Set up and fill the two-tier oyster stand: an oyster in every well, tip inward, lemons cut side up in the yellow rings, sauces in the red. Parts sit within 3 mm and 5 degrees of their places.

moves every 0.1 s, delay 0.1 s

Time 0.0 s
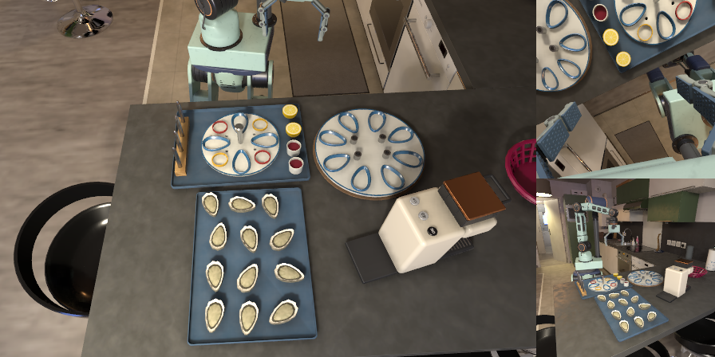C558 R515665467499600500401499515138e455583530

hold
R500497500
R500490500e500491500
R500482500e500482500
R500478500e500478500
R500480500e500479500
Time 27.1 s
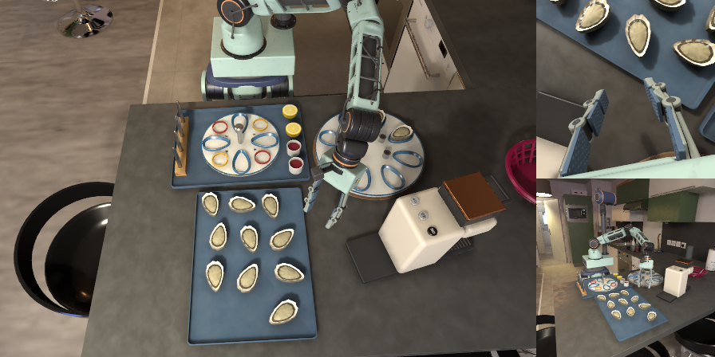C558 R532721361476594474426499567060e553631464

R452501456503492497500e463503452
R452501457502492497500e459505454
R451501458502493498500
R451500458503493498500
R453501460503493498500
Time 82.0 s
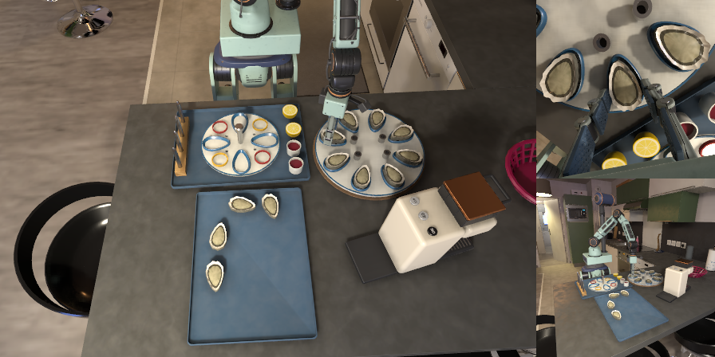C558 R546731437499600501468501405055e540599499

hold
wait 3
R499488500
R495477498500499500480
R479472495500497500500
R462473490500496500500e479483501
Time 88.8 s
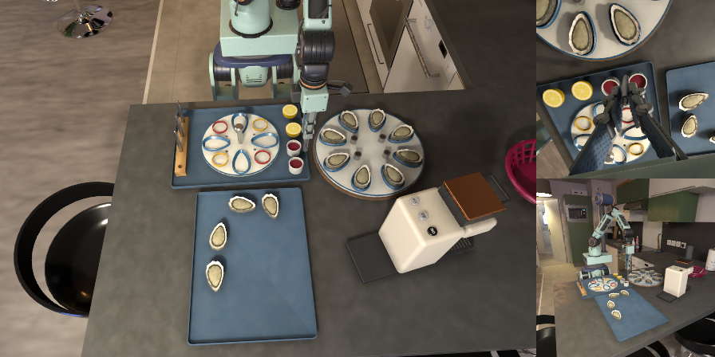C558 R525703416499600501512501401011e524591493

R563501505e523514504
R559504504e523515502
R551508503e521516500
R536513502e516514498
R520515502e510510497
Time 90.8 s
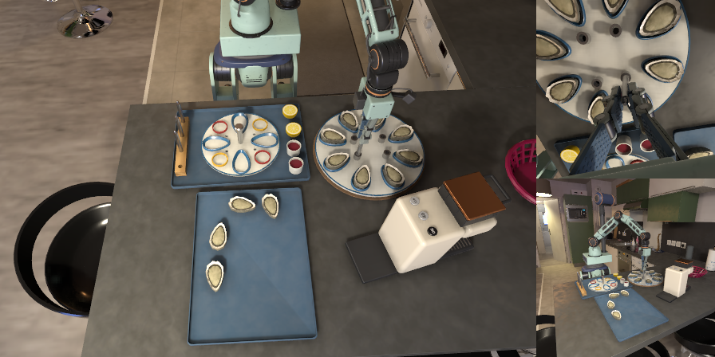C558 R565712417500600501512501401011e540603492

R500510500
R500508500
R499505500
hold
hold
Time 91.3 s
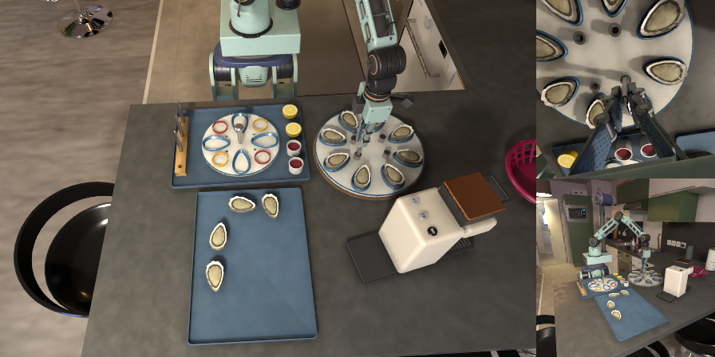C558 R565715417500600501512501401011e541604491

R500501500500500500519
hold
hold
hold
hold
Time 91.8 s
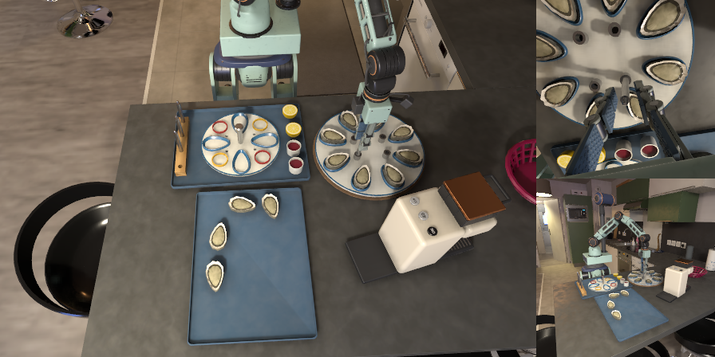C558 R565716417500600501512501401030e541604491

hold
hold
hold
R500487500
R498474500500500500506
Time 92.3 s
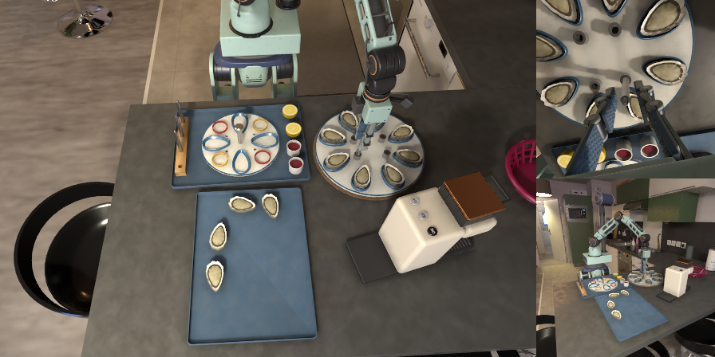C558 R565715417500600501512501401030e541604491

R489464500e489485510
R477464501500501500500e485481511
R460474502500502500500e479478509
R444487502500503500500e475479506
R436497502501504500500e475482503
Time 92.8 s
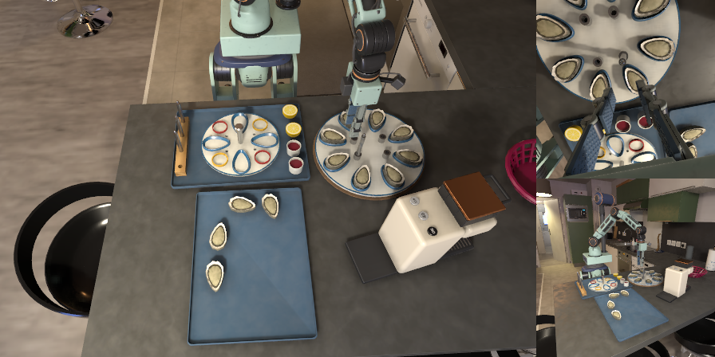C558 R553699418500600500510500400036e533595496

R435501502501504501500
R434503502500504501500
R434503503500503501500
R435502503500503501500e479492498
R435503502500504501500e481494496
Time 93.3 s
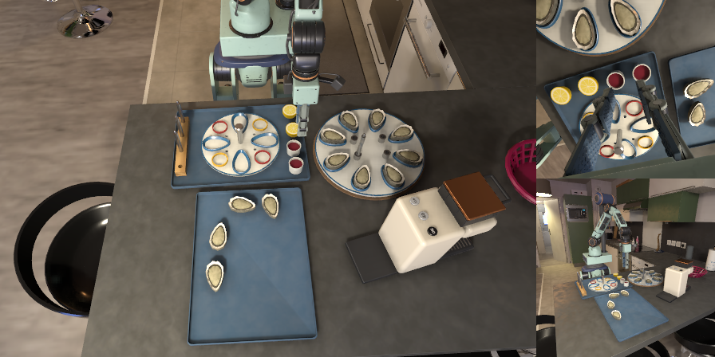C558 R521700419501600500504500400036e519586496

R435503503500504501500e480495493
R434503502500504501500e480497492
R433502503500504501500e480499490
R434503503500503501500e481501487
R435502502500503501500e481502485
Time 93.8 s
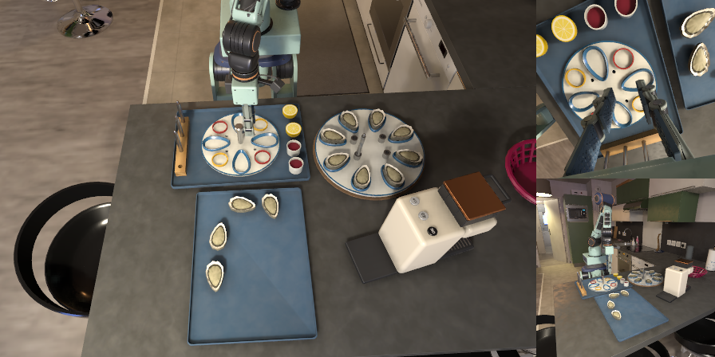C558 R482701421500600500496500400036e507584492

R434503502500504501500e480504483
R434503502499504501500e478506482
R435503503499504501500e477507481
R439502503500503501500e477509481
R443502502500503501500e477510482
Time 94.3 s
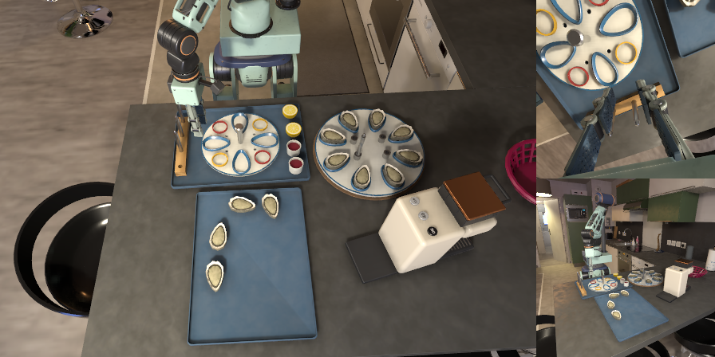C558 R446703422500600500489500401036e495587482

R455502502e481509486
R470501501500502501500
R487500500
R497500500
hold
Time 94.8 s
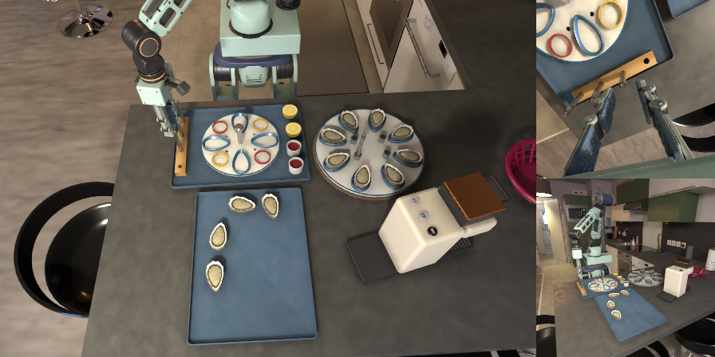C558 R429704423500600500486500401036e486591475

hold
R501507502
R501516504
R501523503
R500525501500500499500
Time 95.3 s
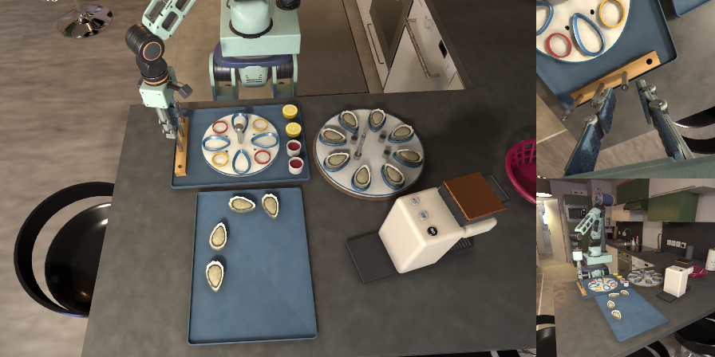C558 R429708424499600500486500401036e486592474

R500523500
R500517500500500500500
R500510500
R500505501
R500502500
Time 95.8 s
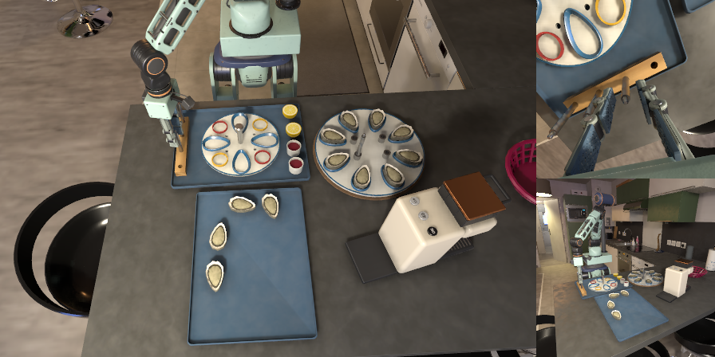C558 R429717424500600501486501401036e484595470

hold
hold
R500500500500500500464
hold
hold
hold
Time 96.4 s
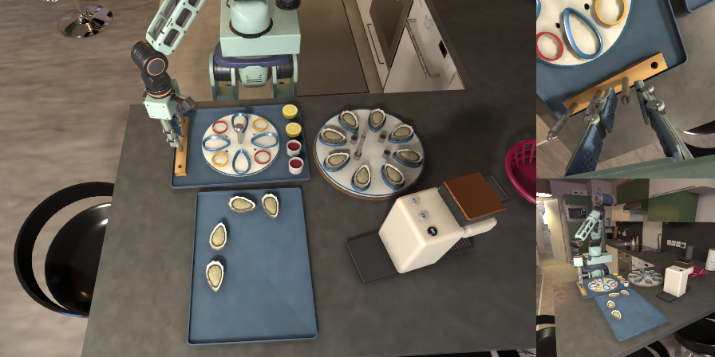C558 R429718424500600501486501401031e484595470

hold
hold
hold
hold
R500488500e505496504
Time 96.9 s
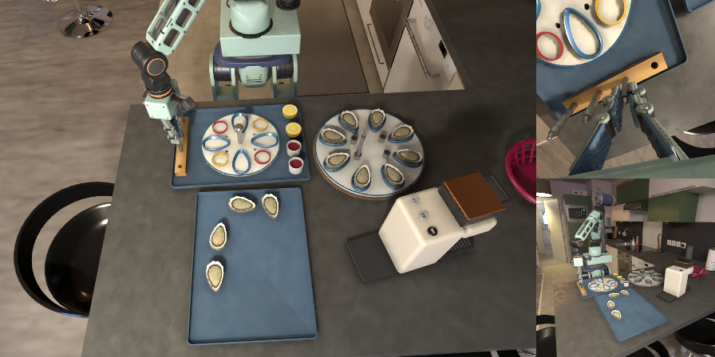C558 R429718424500600501486501401011e484595470

R503476500
R516468499
R531469498
R547479498
R557490497e528490520
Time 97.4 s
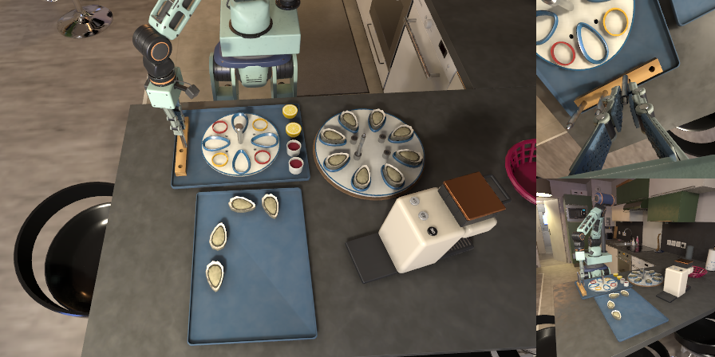C558 R436706424500600500486500401011e489589477

R562497497e528493518
R564499497e525494517
R565500499e523495517
R564500500e521497516
R564500501e520498516
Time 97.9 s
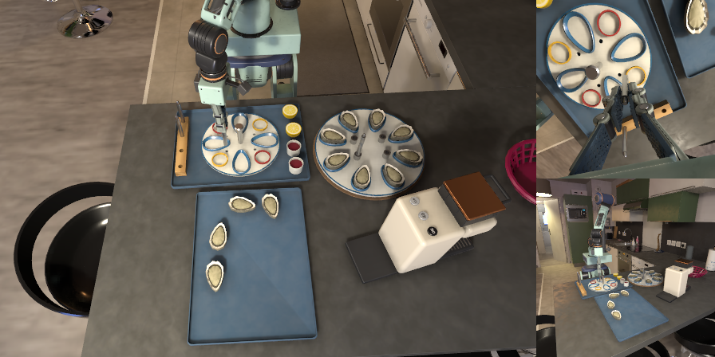C558 R469703422499600500486500401011e504585488

R565499501e520499514
R565500503e520501513
R565500503501500499500e520502512
R564500504e520504511
R563500505e520504510
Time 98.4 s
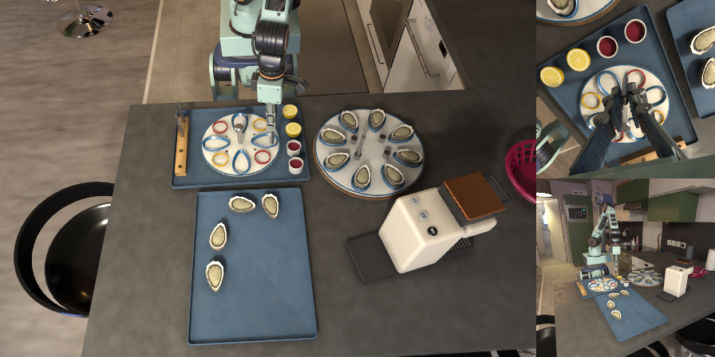C558 R504703423499600501486500401011e515585496

R563500506e521505510
R563500507e522507510
R564500507e522509509
R564500508e522510508
R563499509e522511508
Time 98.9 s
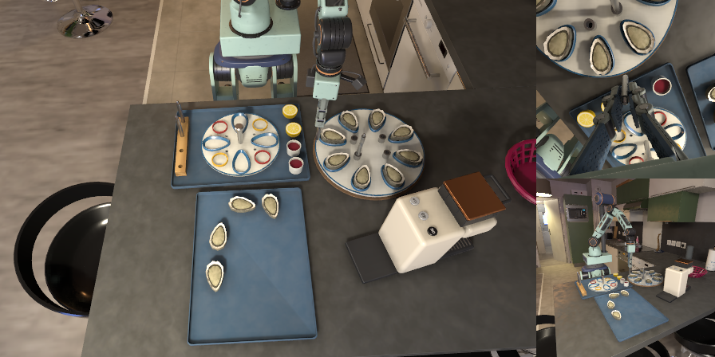C558 R538703427499600501486501401011e527589502

R562500510e523513508
R562500512e523515507
R559501511e522516505
R556504511e521517504
R549508511e520517502
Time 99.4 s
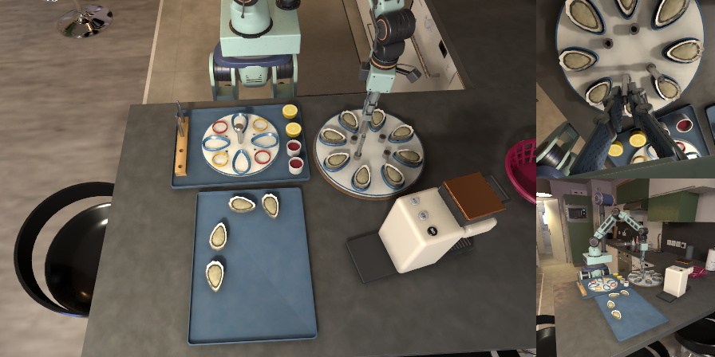C558 R572703432499600501486500401011e540597505

R534513507e515515500
R518515504e510511499
R506510501500500498500e504505499
hold
hold
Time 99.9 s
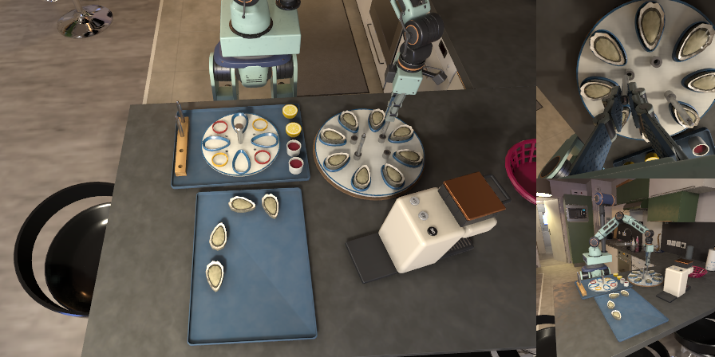C558 R588709436499600501486501401011e548604506

hold
R499499496
R498499494
R498500495
hold
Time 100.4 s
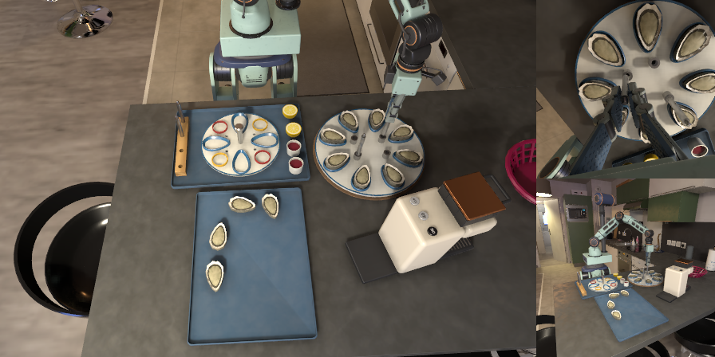C558 R587709434500600500486501401011e548604505

hold
hold
hold
R500501500
R500502500
R500503500
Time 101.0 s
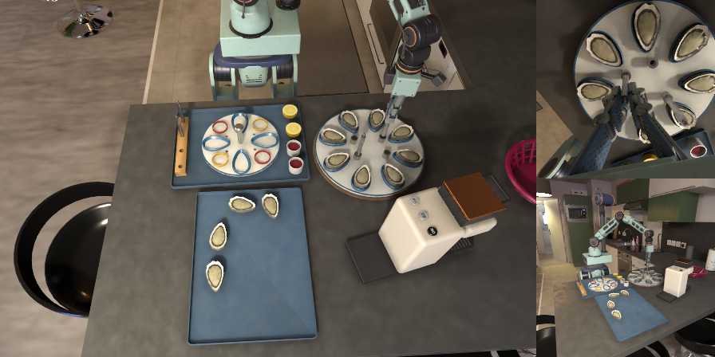C558 R587709434500600500486500401011e548604505

R500504500
R500505500
R500506500
hold
hold
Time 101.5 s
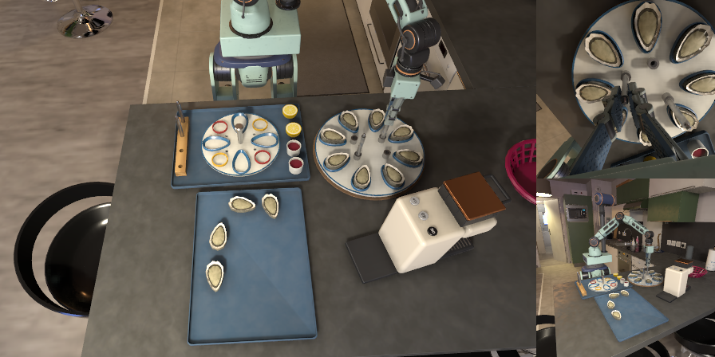C558 R587711434500600500486500401011e548605504

hold
R500504500
R500508500
R500510500
R500508500
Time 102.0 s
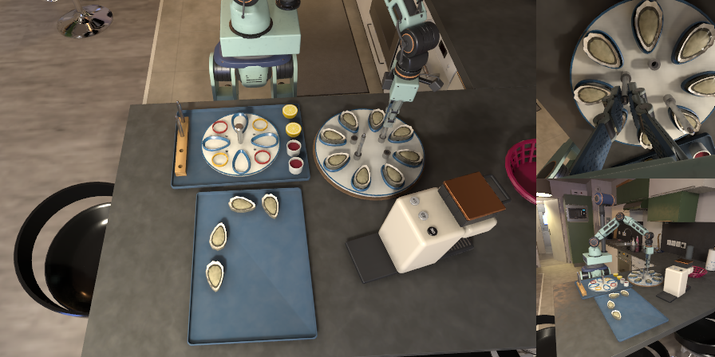C558 R587714434500600500486500401011e549606504

R500505500
hold
hold
R500501500500500500519
hold
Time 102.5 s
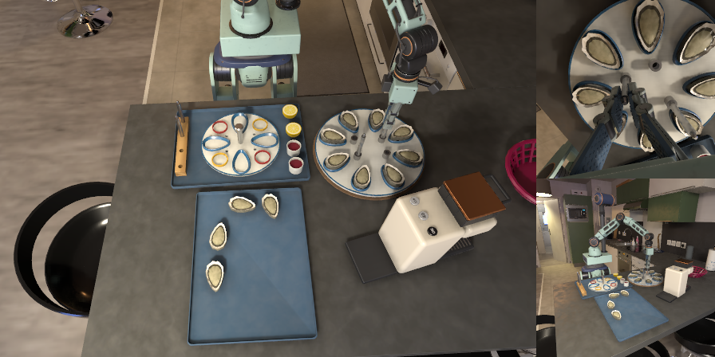C558 R587715434500600500486500401011e549606503

hold
hold
hold
hold
hold
hold
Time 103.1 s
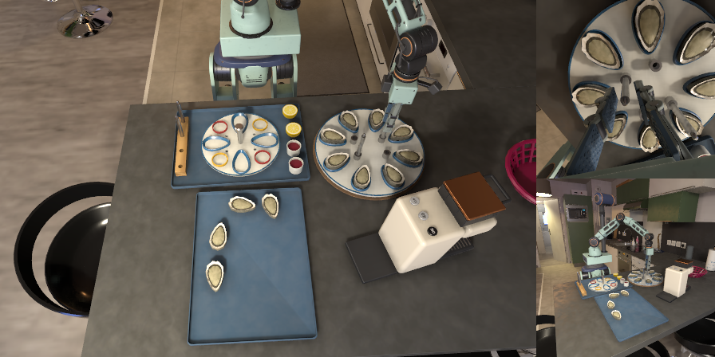C558 R587716434500600500486500401030e549606503

hold
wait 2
R500486500
R498473500500500500506
R487463501
R473463501e481476510
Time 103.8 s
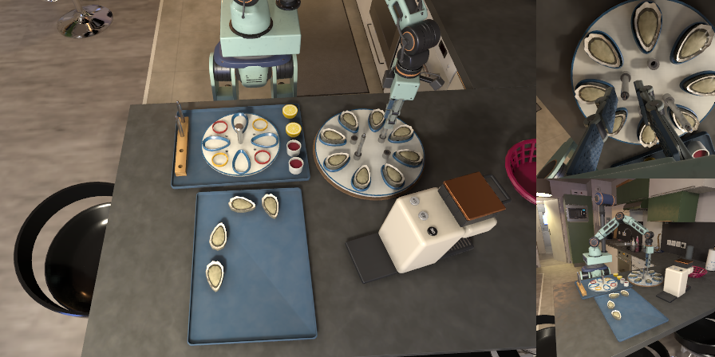C558 R587710434500600500486500401030e547604504

R455474501e476474510
R441488502e472474507
R433498501e469476504
R431501501500500501500e470479502
R431503501e470482501
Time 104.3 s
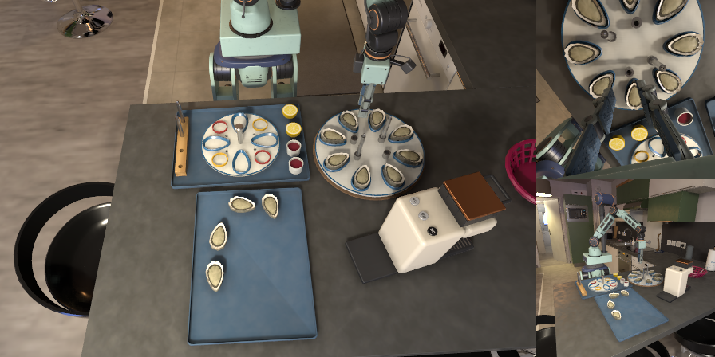C558 R562699434501600500486500401036e533590508

R432502501e471484500
R431502501e472486499
R431502502e472488498
R431502501e474490497
R431503501e476492496
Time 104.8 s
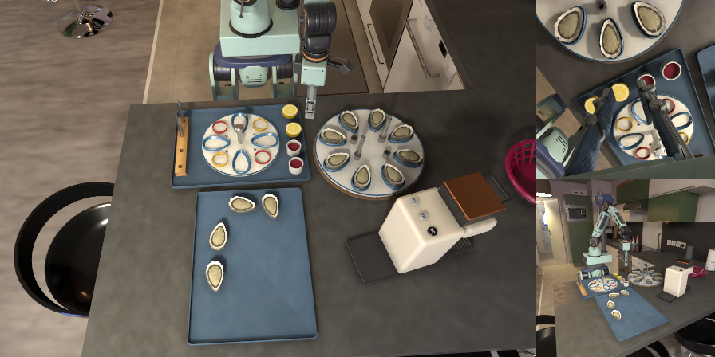C558 R528700435501600500486500401036e516581508

R432503501e478494495
R432502501499500502500e480496494
R431502501e482498491
R431502502e484500487
R431502501e485503483
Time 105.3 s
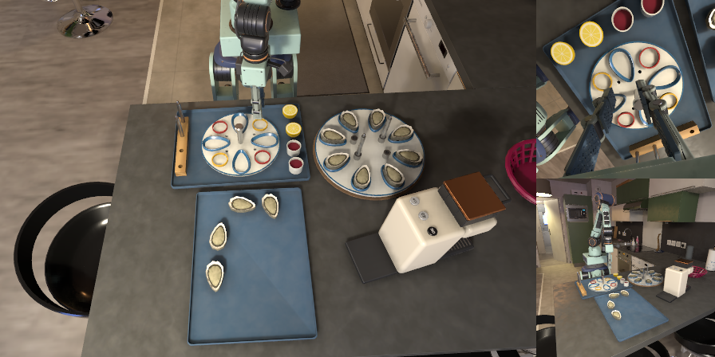C558 R487701436500600500486500401036e504578505

R432502501e486505480
R431502501e485506477
R432502501e483508474
R435502501e481509474
R439502501e480510476
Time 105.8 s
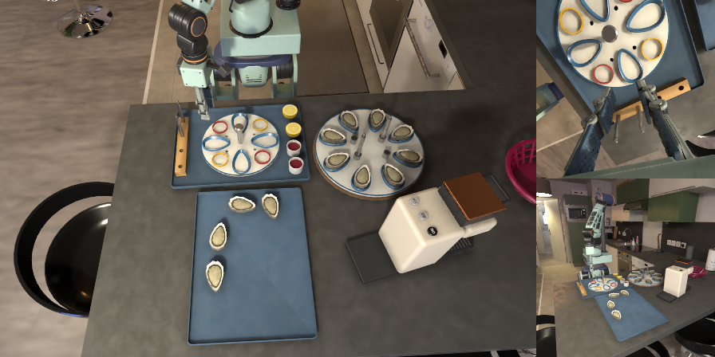C558 R450702437500600500486500401036e495581493

R453502501e483509481
R468501501
R484500500
R495500500
hold
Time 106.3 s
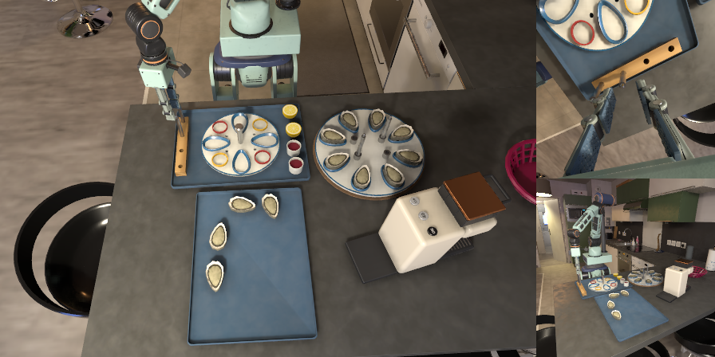C558 R428703438500600500486500401036e486585484

hold
R501500500500500501500
hold
R501504501
R501511504
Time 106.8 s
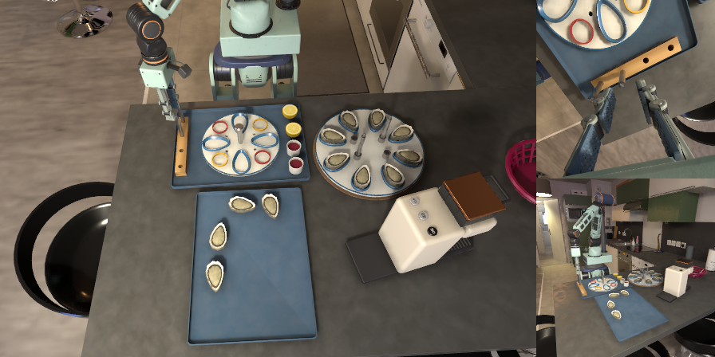C558 R428703438499600500486500401036e487585484

R501519504
R501525503
R500525501
R500520500
R500514500500500499500
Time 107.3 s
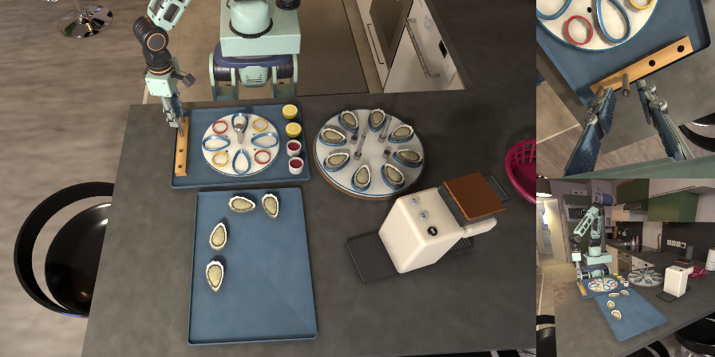C558 R429713439499600500486500401036e485588479

R500508500
R500503500500500500500e503503496
Re504502497
hold
hold
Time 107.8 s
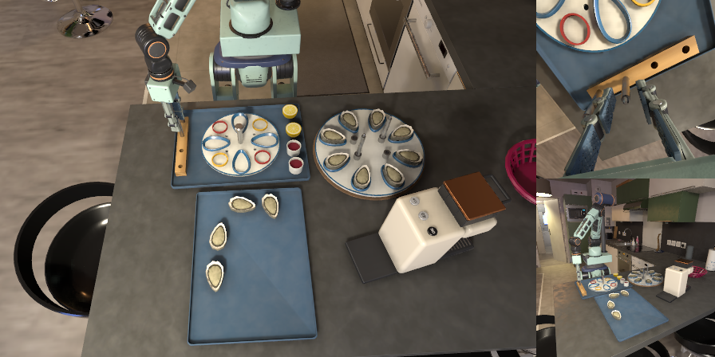C558 R429717439500600501486501401036e485590476

R500500500500500500464
hold
hold
hold
hold
hold
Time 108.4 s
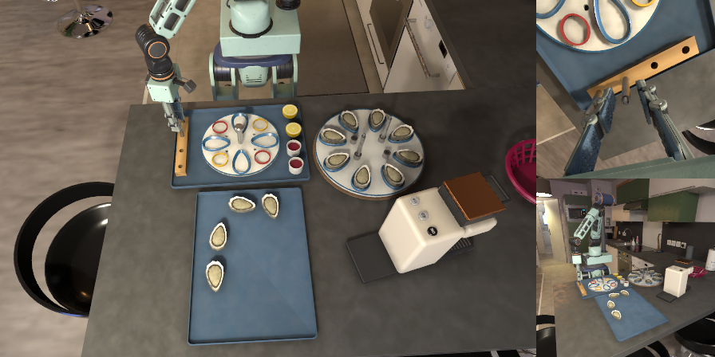C558 R429717439500600501486501401036e485590476

hold
hold
hold
hold
hold
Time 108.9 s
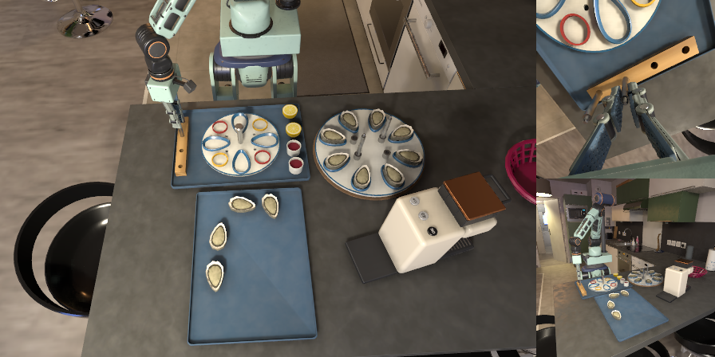C558 R429717439500600501486501401011e485590476

hold
hold
hold
R500488500
R503475501
R518468505
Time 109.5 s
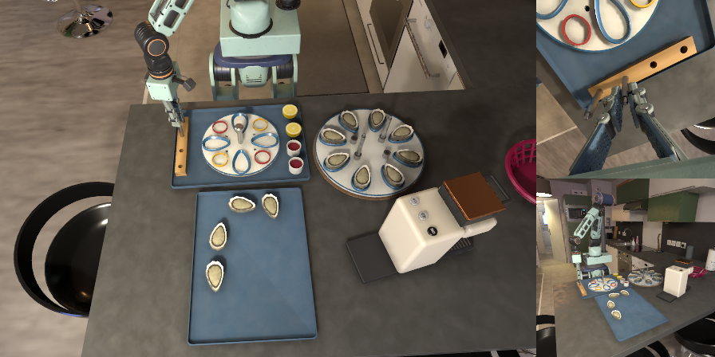C558 R429714439500600500486500401011e485589477

R535470510
R551479514
R559491515e518483542
R564498514e514487539
R567500512
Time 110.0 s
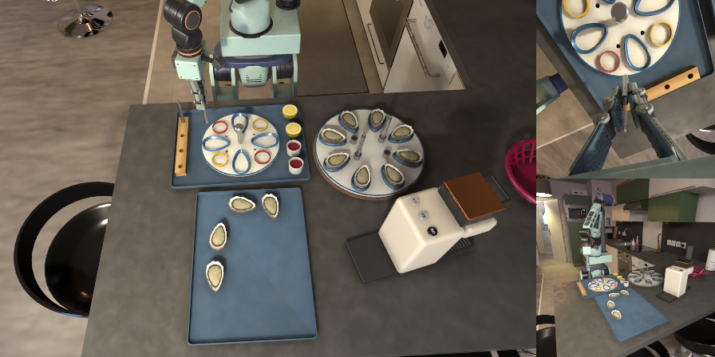C558 R452703445499600500486500401011e493578498

R567500510501500499500
R567499507
R567499504
R568500502e511500509
R568500500e520502503
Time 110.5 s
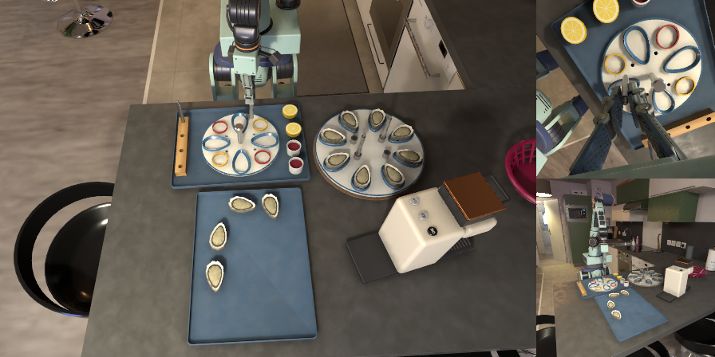C558 R488703449498600500486500401011e495574514

R568499497e525504499
R568499493e530507496
R568500490e534511495
R567500488e537513493
R567500486e538516492
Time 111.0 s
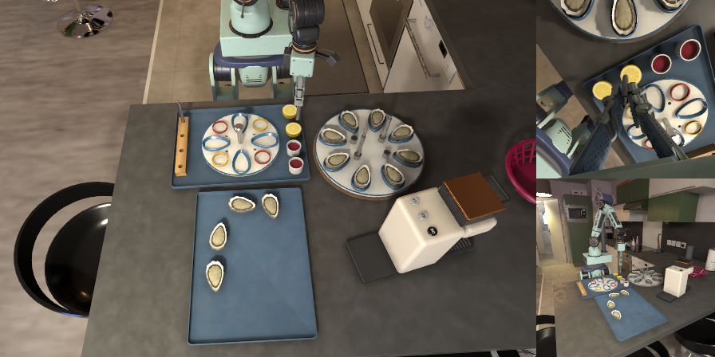C558 R524703446498600500486500401011e509577514

R566500484500500498500e538518490
R564501482e537521488
R558504481e534523487
R551508481500500499500e531524486
R536513486e524520487
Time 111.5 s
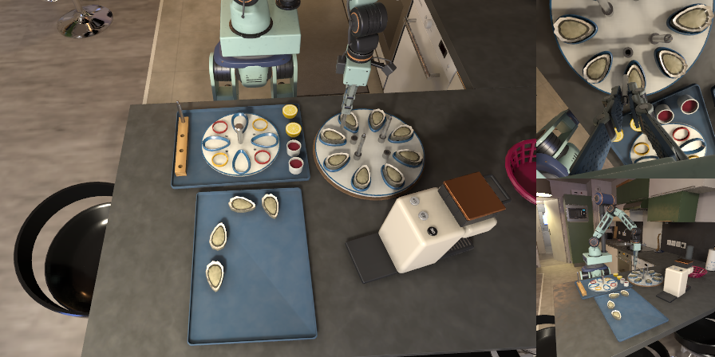C558 R558704438498600501486500401011e530588509

R520515491
R508510495
R502504498
hold
hold
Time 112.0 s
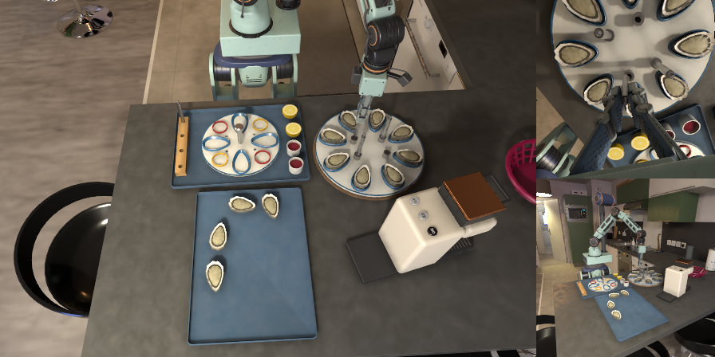C558 R566709434499600501486500401011e538594505

R498499497
R497499494
R497500495
hold
hold
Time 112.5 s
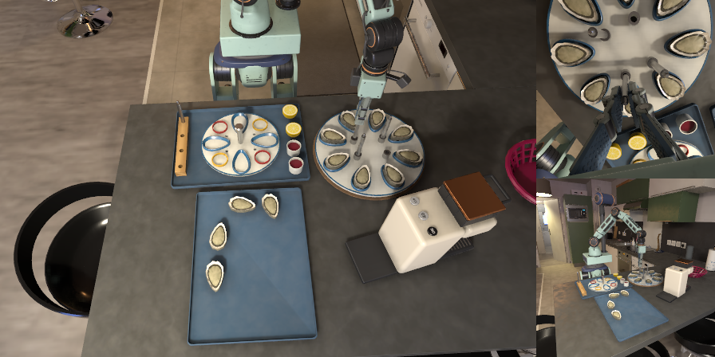C558 R565709433499600501486501401011e537595504

hold
R500501500
R500502500
R500503500
R500504500
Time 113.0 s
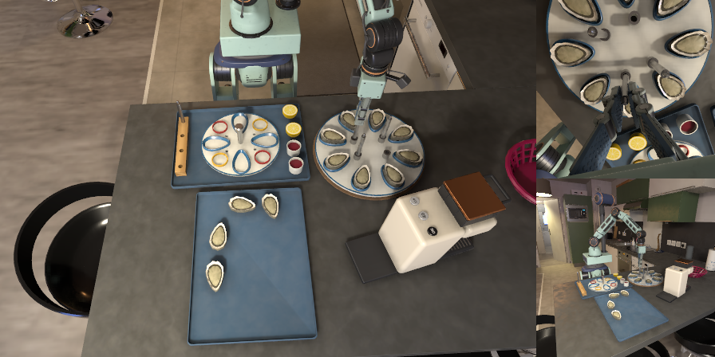C558 R565709433499600501486500401011e537595504

R500505500
R500505500
R500504500
hold
hold
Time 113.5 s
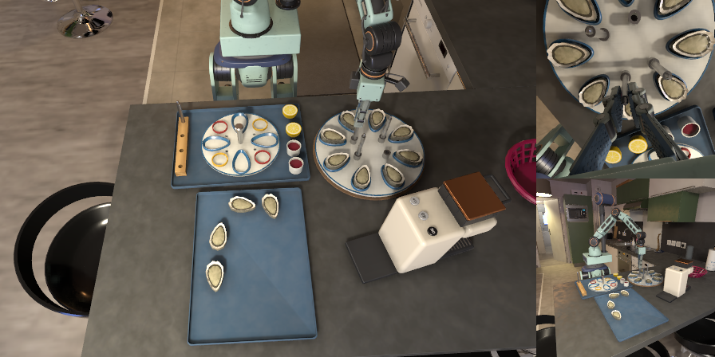C558 R565712433499600501486500401011e538596503

hold
R500503500
R500507500
R500510500
R500509500
R500505500
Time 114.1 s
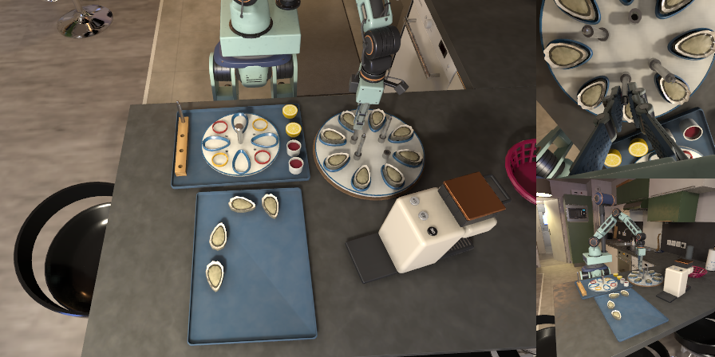C558 R565714433499600501486501401011e539597502

hold
hold
R500501500500500500519
hold
hold
hold
